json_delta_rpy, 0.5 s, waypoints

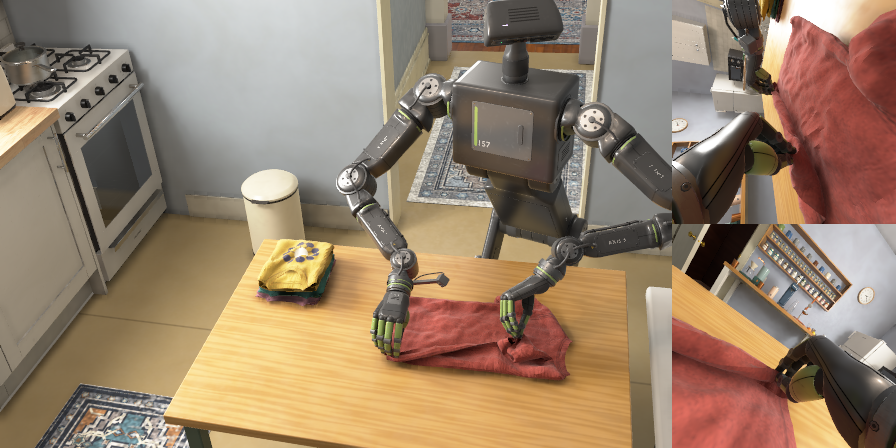R 624 -41 31, 52 15 -84, 81 23 54, 0, tips 18 47 121, 22 59 126, 4 54 124, -12 51 122, -27 54 109. L 472 199 64, 58 21 -79, -41 91 -6, 0, tips 15 -40 125, 25 -48 125, 5 -49 126, -13 -47 122, -27 -49 109. Base. Camera 1804 674 1352, -67 -48 -56, -53 84 -9

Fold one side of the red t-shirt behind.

{"right": {"position": {"x": -4.4, "y": -1.2, "z": -3.9}, "rotation": {"roll": 0.4, "pitch": -2.8, "yaw": 0.0}, "thumb": {"thumb_x": 1.0, "thumb_y": 16.3, "thumb_z": -8.2}, "index": {"index_x": -2.5, "index_y": -15.5, "index_z": -6.5}, "middle": {"middle_x": 0.8, "middle_y": -4.7, "middle_z": -2.2}, "ring": {"ring_x": 0.0, "ring_y": -0.1, "ring_z": 0.0}}, "left": {"position": {"x": -17.4, "y": -4.4, "z": -13.5}, "rotation": {"roll": 0.4, "pitch": -1.0, "yaw": 0.0}, "grip": 0.01, "thumb": {"thumb_x": 4.5, "thumb_y": -31.7, "thumb_z": -15.5}, "index": {"index_x": -6.3, "index_y": 12.6, "index_z": -6.3}, "middle": {"middle_x": -0.1, "middle_y": 9.4, "middle_z": -5.2}, "ring": {"ring_x": 0.0, "ring_y": -0.8, "ring_z": -0.1}, "little": {"little_x": 0.1, "little_y": 0.0, "little_z": 0.0}}, "base": {"forward": -0.1, "left": 0.2, "turn_left": 0.0}}
